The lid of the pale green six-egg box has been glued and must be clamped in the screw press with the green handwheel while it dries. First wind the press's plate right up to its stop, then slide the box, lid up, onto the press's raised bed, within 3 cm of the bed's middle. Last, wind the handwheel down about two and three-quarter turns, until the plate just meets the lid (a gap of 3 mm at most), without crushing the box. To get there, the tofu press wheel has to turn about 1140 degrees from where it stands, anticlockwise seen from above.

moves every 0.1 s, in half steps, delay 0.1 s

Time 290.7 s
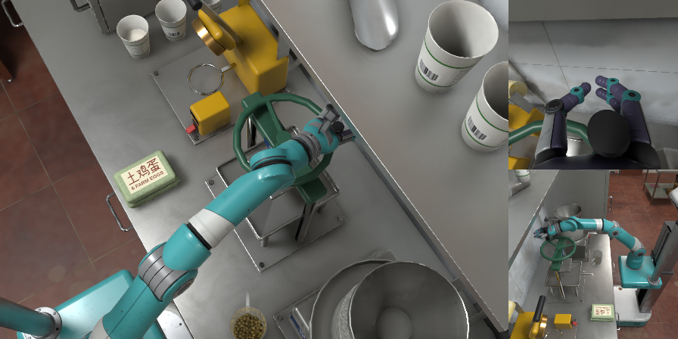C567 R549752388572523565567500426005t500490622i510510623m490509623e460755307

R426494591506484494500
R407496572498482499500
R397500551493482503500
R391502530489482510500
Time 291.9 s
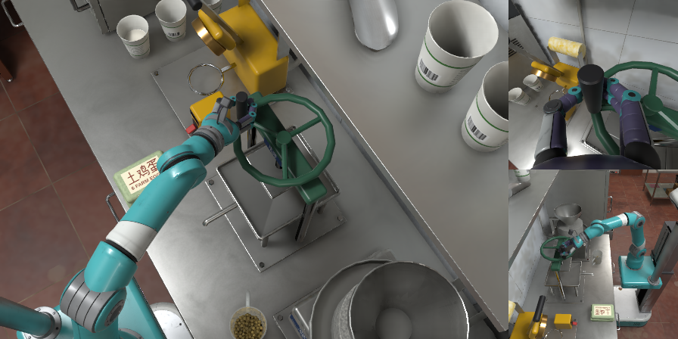C567 R493753389548539578585500448011t500486623i510509623m490512624e433737290

R528500392497516501500t500506498m500495498
R559500403497520501500t500508498m500499500
R584502423499524502500t500508498m500502500
R597502443499526502500
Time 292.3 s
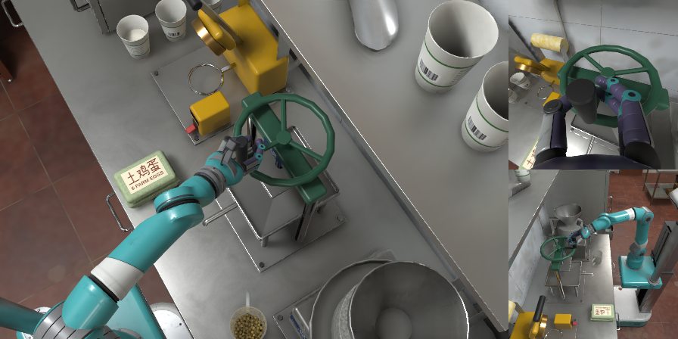C567 R501753367557540572578500438006t500488623i510509623m490507623e425734277

R605500462499524502500
R613500479500522500500t500503499
R614502499501520498500
R611502518502516497500
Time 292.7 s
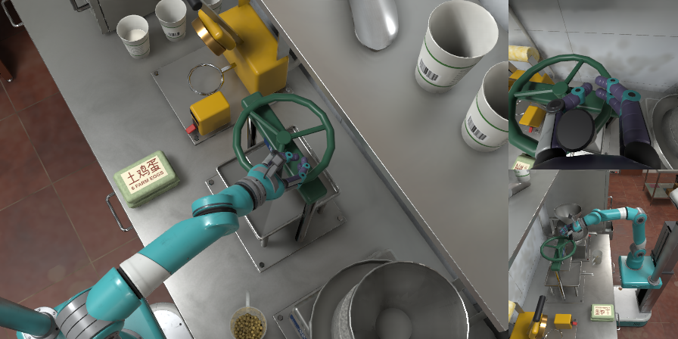C567 R524753360568541561567501426003t500492621i510509623m490509623e433735282

R602498541504510493500t500499500
R592500568506504490500
R571500590510500485500t500498501
R545496604513494482500t500498501
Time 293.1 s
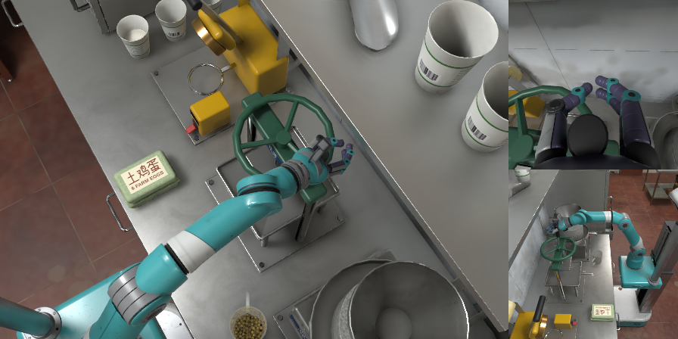C567 R545753370573535559563500422003t500492621i510509623m490509623e450744294

R516494609516490482500t500498501
R490496610515488484500
R463496604511484486500
R438494591505484492500
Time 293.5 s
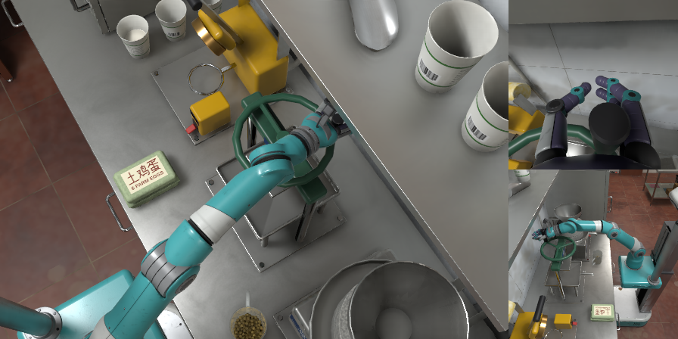C567 R547752392571521567568501427005t500490622i510510623m490510623e460757309

R426494572502486497500m500500501
R426498550499486502500
R429500533495486504500
R436502519494490506500
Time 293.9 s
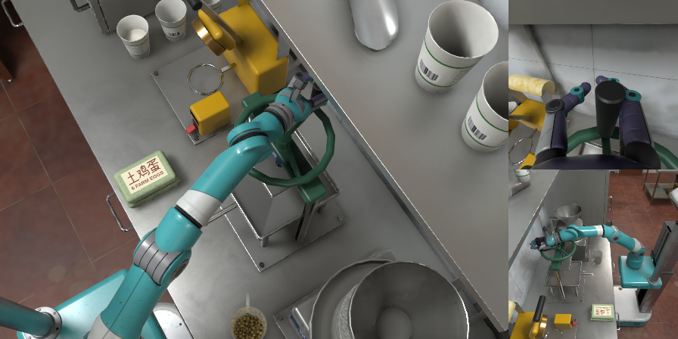C567 R532751406564520575576500435006t500490622i510510623m490511624e457758314

R451502509494494506500m500498499
R475500503496496502500
Rm500497499
Rm500497499
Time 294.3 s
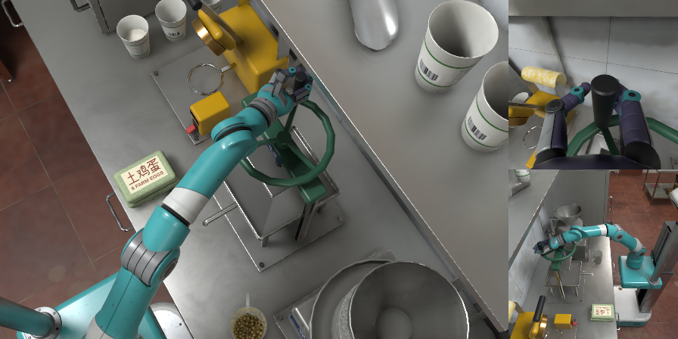C567 R524752408560524577579500439006t500490622i510510623m490511624e452754313

hold
R490500501499500502500m500497499
R473500502496496502500
R454500502494492506500m500497498
R437502495491492506500m500496498
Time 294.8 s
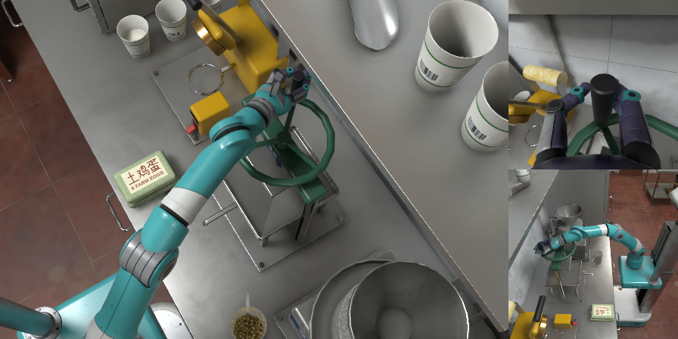C567 R522752408558526577580500440006t500490622i510510623m490511624e451753312

R425504483489490507500
R416502468487490509500
R418502450489490510500
R427502432490494508500
